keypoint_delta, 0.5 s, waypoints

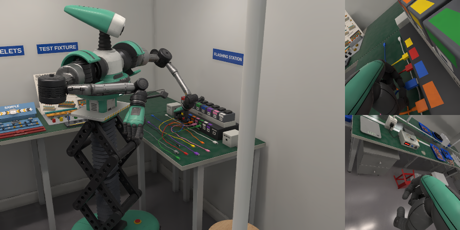R -128 512 1184, 0 100 0, -11 0 -99, 8, tips 18 30 107, 18 64 108, 6 44 74, -10 40 66, -21 39 60. L 62 734 2010, 0 100 7, 59 6 -81, 0, tips 18 -39 106, 19 -54 108, 6 -44 72, -10 -40 63, -22 -39 57. Base. Camera 763, 0 32 95, 100 0 0

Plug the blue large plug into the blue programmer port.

R500500500499500496500500505t500500500i500500500m500500500l500500500 L506500503504500496498500503t500496498i501505498m500500500r500499499l500500500 B500500500
